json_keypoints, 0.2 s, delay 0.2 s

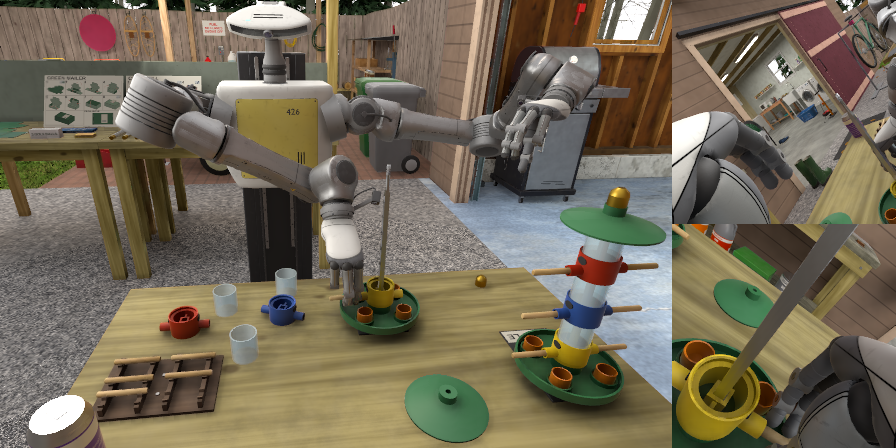R 590 98 64, 1 2 -100, 100 -8 1, 14, tips 16 35 134, 26 65 136, 7 65 135, -11 46 61. L 552 434 312, 29 -40 -87, -51 70 -50, 66, tips 12 -10 134, 25 -92 136, 7 -92 135, -11 -44 72. Base. Camera 1238 -66 513, -89 19 -41, 20 98 1
{"right": {"points": [588.9, 96.1, 183.7, 572.8, 99.4, 63.6, 606.5, 96.6, 63.8], "thumb": [15.9, 34.9, 134.4], "index": [25.7, 64.8, 135.7], "middle": [7.3, 65.1, 135.5], "ring": [-10.9, 46.2, 61.1]}, "left": {"points": [516.4, 482.6, 416.3, 529.9, 464.1, 290.9, 573.6, 404.1, 333.7], "thumb": [11.9, -10.0, 134.0], "index": [25.5, -91.8, 135.5], "middle": [7.2, -92.0, 135.1], "ring": [-10.7, -43.7, 71.5]}, "base": [0.0, 0.0, 0.000]}

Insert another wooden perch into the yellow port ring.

{"right": {"points": [588.1, 62.2, 213.0, 568.4, 65.8, 92.9, 609.3, 62.5, 93.1], "thumb": [15.9, 31.9, 134.4], "index": [25.8, 69.6, 135.7], "middle": [7.3, 69.1, 135.6], "ring": [-10.9, 43.6, 69.8]}, "left": {"points": [516.5, 482.5, 416.3, 529.9, 464.3, 290.8, 573.8, 403.9, 333.9], "thumb": [12.0, -10.1, 134.0], "index": [25.4, -92.0, 135.5], "middle": [7.2, -92.2, 135.2], "ring": [-10.7, -43.6, 70.8]}, "base": [0.0, 0.1, 0.000]}
